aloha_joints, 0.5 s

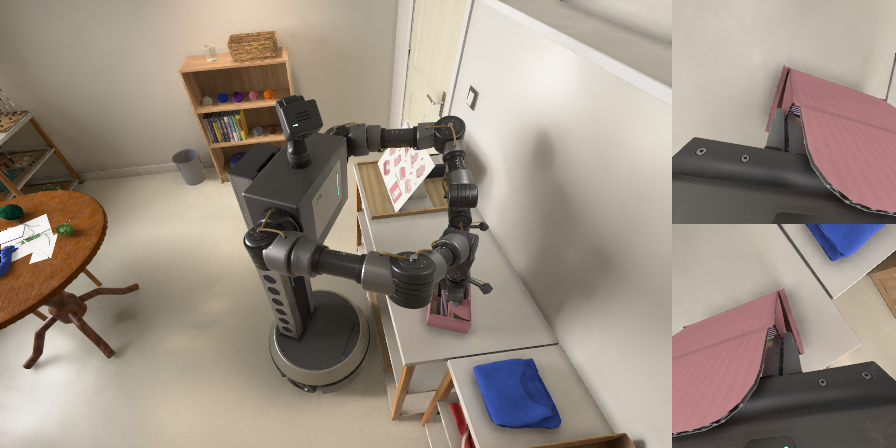R joints 97 5 -111 82 -67 1 -12, 588 -51 165, 16 2 -99, 0 -100 -2, 2. L joints 99 17 -113 96 -68 -3 -1, 567 144 164, 17 1 -99, 19 -98 2, 2. Torso joints 775. Base. Camera 476 -693 1127, -29 63 -72, 93 37 -5
[1.729, 0.299, -1.974, 1.667, -1.180, -0.048, -0.017, 0.02, 1.699, 0.082, -1.939, 1.423, -1.174, 0.024, -0.217, 0.02, 0.775, 0.000, 0.000, 0.000]

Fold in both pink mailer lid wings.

[1.623, 0.202, -2.133, 2.022, -1.277, -0.784, 0.466, 0.00, 1.582, 0.115, -2.034, 1.860, -1.155, -0.749, 0.130, 0.00, 0.778, 0.000, 0.000, 0.000]
